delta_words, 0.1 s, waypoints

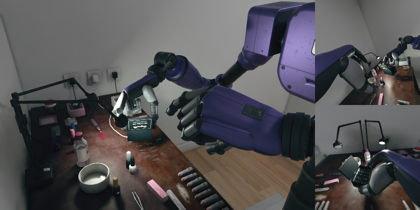R -73 519 807, 10 78 -62, -99 1 -15, 96, tips 26 21 218, 42 142 220, 11 143 219, -18 75 98, -39 73 89. L 104 345 515, -43 74 52, 74 62 -27, 88, tips 26 -3 217, 26 -160 219, 11 -76 130, -17 -70 115, -37 -69 104. Camera 644, 1 46 89, 100 -2 0

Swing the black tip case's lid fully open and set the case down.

R left 25 down 15 tipaway 1 cw 17 close 14t503538495i498481498m500482496r500500500l501499500 L right 1 up 3 near 15 tipaway 0 close 1t500500500i500500500m500500500r500500500l500499499
